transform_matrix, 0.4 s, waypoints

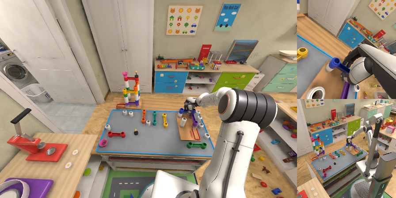R 740 42 906, 0 0 -100, 96 29 0, 31, tips 21 40 176, 34 93 178, 9 93 178, -14 60 81, -32 59 73. Base. Camera 21 183 1633, 70 24 -68, 32 -95 0
matrix: -0.291 0.957 0.003 0.740 0.957 0.291 0.002 0.042 0.001 0.004 -1.000 0.906; gripper: 0.031; thumb: 0.021 0.040 0.176; index: 0.034 0.093 0.178; middle: 0.009 0.093 0.178; ring: -0.014 0.060 0.081; little: -0.032 0.059 0.073
base: 0.000 0.000 0.000

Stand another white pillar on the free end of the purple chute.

matrix: -0.290 0.957 0.000 0.734 0.957 0.290 -0.007 0.030 -0.007 -0.002 -1.000 0.946; gripper: 0.049; thumb: 0.022 0.030 0.177; index: 0.034 0.102 0.178; middle: 0.009 0.102 0.178; ring: -0.014 0.057 0.092; little: -0.031 0.056 0.083
